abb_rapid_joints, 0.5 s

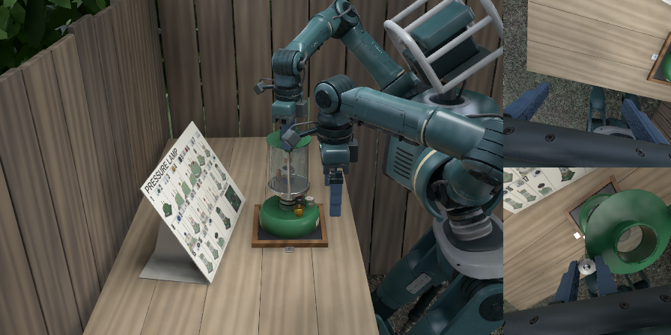R joints 140 19 -118 99 -44 79 84, 394 -53 298, 0 0 -100, -35 -94 0, 24. L joints -8 126 37 119 -46 93 -135, 314 273 332, 0 0 -100, 0 -100 0, 110. Torso joints 350. Base. Camera 413 1234 881, 5 -89 -45, -100 -4 -4
T_ROB_R: MoveAbsJ [139.9,18.9,-117.6,98.7,-44.0,79.3,83.9], vmax, fine, tool0;
T_ROB_R: g_MoveTo 24.4;
T_ROB_L: MoveAbsJ [-7.8,125.9,37.0,119.2,-46.3,92.5,-135.3], vmax, fine, tool0;
T_ROB_L: g_MoveTo 110.0;
Set_torso [350.3];
Set_base [0.0,0.0,0.0];

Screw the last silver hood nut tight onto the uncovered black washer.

T_ROB_R: MoveAbsJ [140.6,18.4,-118.2,98.9,-43.7,79.0,86.8], vmax, fine, tool0;
T_ROB_R: g_MoveTo 39.6;
